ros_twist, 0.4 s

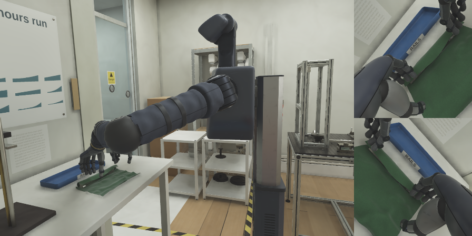R 543 17 71, 1 0 -100, 99 10 1, 50, tips 15 14 125, 21 79 125, 4 80 125, -13 80 122, -28 82 109. L 576 175 71, 1 0 -100, -90 44 -1, 50, tips 15 -14 125, 21 -79 125, 4 -79 125, -13 -80 122, -27 -82 109. Base. Camera 1 976 421, 26 -95 -14, -97 -26 -4

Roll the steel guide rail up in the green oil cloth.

right_twist: {linear: {x: -0.109, y: 0.023, z: -0.047}, angular: {x: 0.00, y: 0.00, z: 0.00}}
right_gripper: {position: 0.050}
right_thumb: {thumb_x: 0.000, thumb_y: 0.000, thumb_z: 0.000}
right_index: {index_x: 0.000, index_y: 0.000, index_z: 0.000}
right_middle: {middle_x: 0.000, middle_y: 0.000, middle_z: 0.000}
right_ring: {ring_x: 0.000, ring_y: 0.000, ring_z: 0.000}
right_little: {little_x: 0.000, little_y: 0.000, little_z: 0.000}
left_twist: {linear: {x: -0.102, y: 0.024, z: -0.048}, angular: {x: 0.00, y: 0.00, z: 0.00}}
left_gripper: {position: 0.050}
left_thumb: {thumb_x: 0.000, thumb_y: 0.000, thumb_z: 0.000}
left_index: {index_x: 0.000, index_y: 0.000, index_z: 0.000}
left_middle: {middle_x: 0.000, middle_y: 0.000, middle_z: 0.000}
left_ring: {ring_x: 0.000, ring_y: 0.000, ring_z: 0.000}
left_little: {little_x: 0.000, little_y: 0.000, little_z: 0.000}
cmd_vel: {linear: {x: 0.000, y: 0.000}, angular: {z: 0.000}}
